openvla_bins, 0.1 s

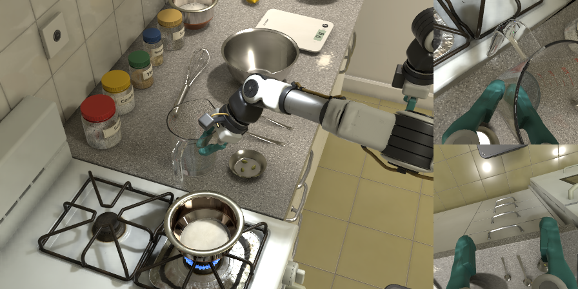R 391 -69 1083, 1 70 72, -36 67 -64, 72. L -28 5 1157, -61 58 54, -30 -80 51, 3. Camera 939, -1 -70 -72

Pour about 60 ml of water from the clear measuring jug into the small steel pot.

128 128 128 128 128 128 255 128 128 128 128 128 128 0
